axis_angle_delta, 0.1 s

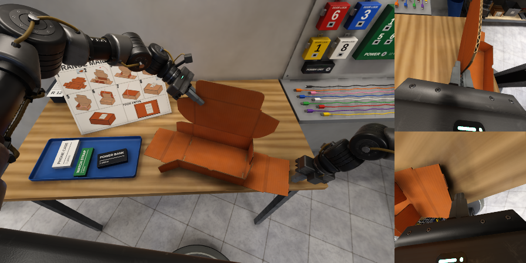R 460 -322 19, 4 26 -96, -18 -95 -26, 0. L 625 57 219, -14 -75 -64, -98 18 1, 3. Base. Head 7 53. Camera 123 9 696, 60 7 -79, 12 -99 0

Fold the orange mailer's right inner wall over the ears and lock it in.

right position: 0.2 0.6 -0.3; rotation: 0.95 -0.31 0.00 2.5
left position: -0.2 -0.2 -0.8; rotation: 0.24 0.94 0.23 0.8; gripper: 0.0
base: 0.0 0.0 0.0
